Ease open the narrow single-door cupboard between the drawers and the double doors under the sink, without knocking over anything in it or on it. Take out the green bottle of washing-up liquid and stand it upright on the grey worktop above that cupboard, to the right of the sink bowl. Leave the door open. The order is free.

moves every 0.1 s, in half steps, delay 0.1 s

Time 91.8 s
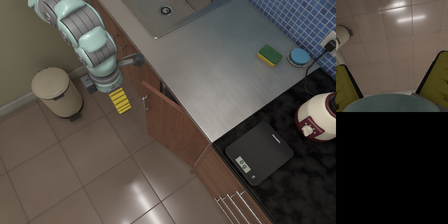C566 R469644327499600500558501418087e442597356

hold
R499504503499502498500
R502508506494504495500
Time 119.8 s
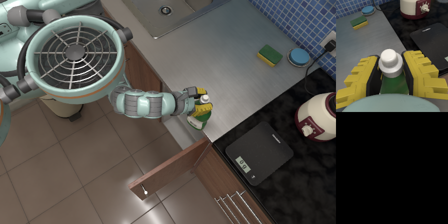C566 R541669338587541528530500405027e474674345

R572496555502508499500
R566500550500508500500
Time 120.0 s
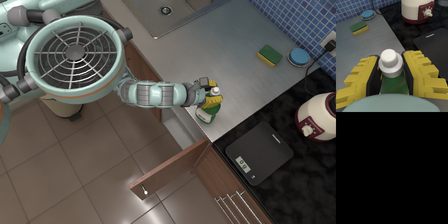C566 R549668344588541526528501404027e481675350

R556502539500508500500
R546506532500506500500
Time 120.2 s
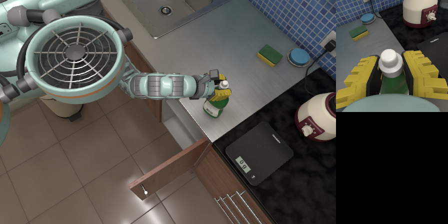C566 R556668350588541523525500403027e486676354

R530510523500504500500
R520510515
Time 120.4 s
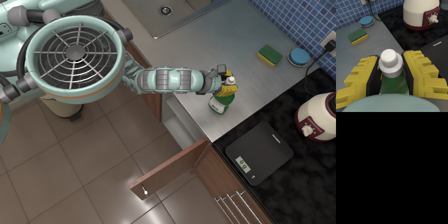C566 R560670353589541521523500403027e489677357

R510504508
R504498502
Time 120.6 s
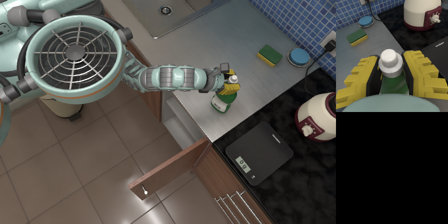C566 R562671354589541521522501403027e490678358

hold
hold
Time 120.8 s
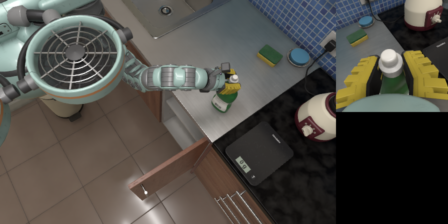C566 R562671354589541521522500403027e490678358

R502498499
R502504499
R500508500
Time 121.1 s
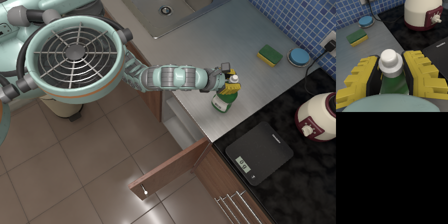C566 R562671354589541521522500403027e490678358

R500508500
R500508500
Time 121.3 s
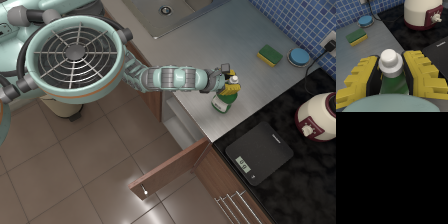C566 R562673354589541521522500403027e489679358

R500508500
R500508500
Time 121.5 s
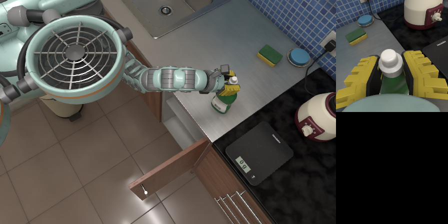C566 R562674354589541521522500403027e489680358

R500498500
hold
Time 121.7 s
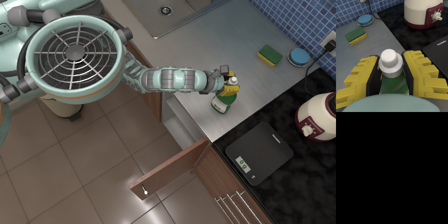C566 R562674354589541521522500403027e489680358

hold
hold
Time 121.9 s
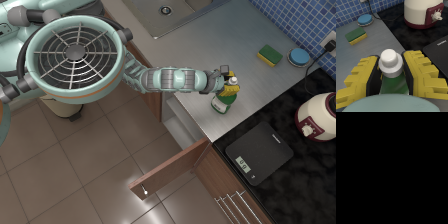C566 R562674354589541521522500403027e489680358

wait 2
R502500499500500500530
hold
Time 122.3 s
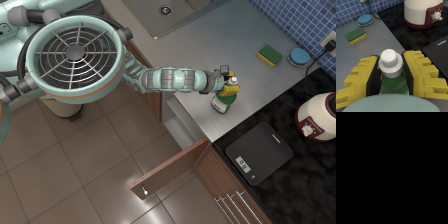C566 R562674354589541521522500403027e489680358

hold
hold
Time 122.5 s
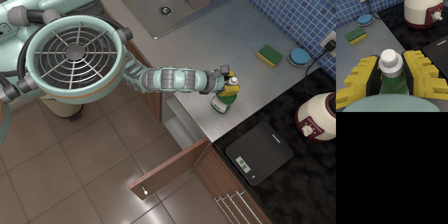C566 R562674354589541521522500403030e489680358

hold
hold
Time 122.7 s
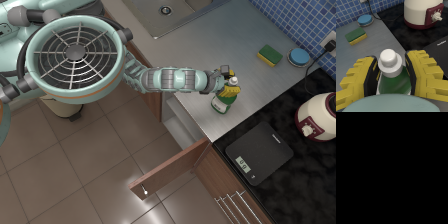C566 R562674354589541521522500403046e489680358

hold
hold
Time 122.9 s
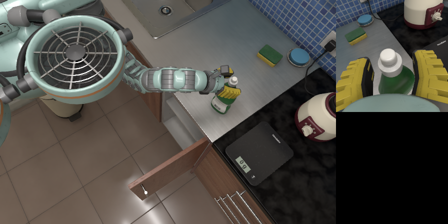C566 R562674354589541521522500403054e489680358

R497500499
R486498497
